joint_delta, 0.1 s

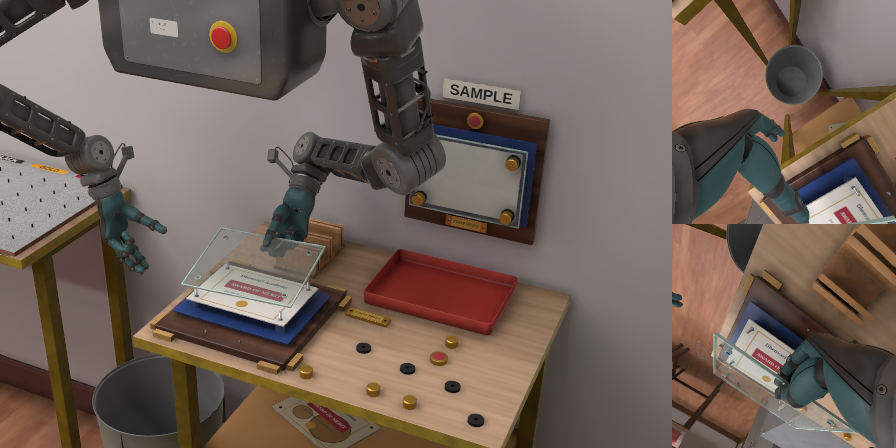R joints 16 10 -63 76 57 -102 55, 152 6 128, -99 0 -12, 12 0 -99, 0, tips 15 40 124, 23 53 125, 6 52 124, -10 43 56. L joints -58 44 -7 115 50 -42 97, 89 241 94, 0 -87 -50, 0 -50 87, 96, tips 15 12 123, 24 -106 124, 6 -106 125, -10 -41 66. Torso joints 611. Base. Camera -1231 -764 1025, 80 36 -47, 42 -91 1

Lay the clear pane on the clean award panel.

R500499501498502499499500t504539477i496479489m499482489r500500500 Lt500500500i500500501m500500500r500500500 B500500500
